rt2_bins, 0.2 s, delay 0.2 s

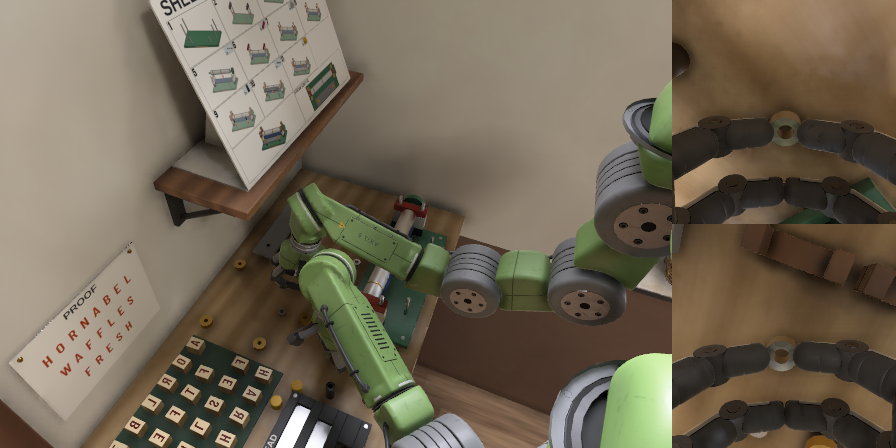R 588 -151 852, 18 -1 -98, -87 -46 -16, 12, tips 18 -15 131, 18 13 131, -18 6 128, -18 -7 128. L 427 -57 839, -6 -9 -99, 82 -57 0, 12, tips 18 14 130, 18 -14 130, -18 -6 127, -18 7 127. Base. Camera 211 371 1678, 34 -62 -71, -87 -49 2

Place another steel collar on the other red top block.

0 112 98 144 130 134 108 255 128 128 128 128 128 128 128 128 128 128 128 128 117 112 158 126 129 115 255 128 128 128 128 128 128 128 128 128 128 128 128 128 128 128
